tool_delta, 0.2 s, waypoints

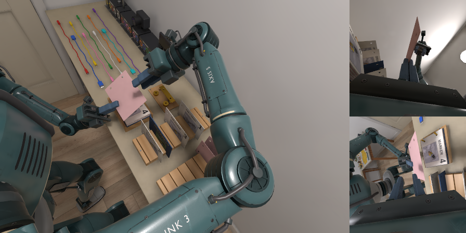R -45 393 345, -69 72 -7, 63 64 43, 26. L -131 513 344, 83 -53 16, -47 -82 -32, 0. Base. Camera 665, 12 85 52, 99 -14 0

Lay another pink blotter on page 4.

R504500513498500499500 L502487497516501493499
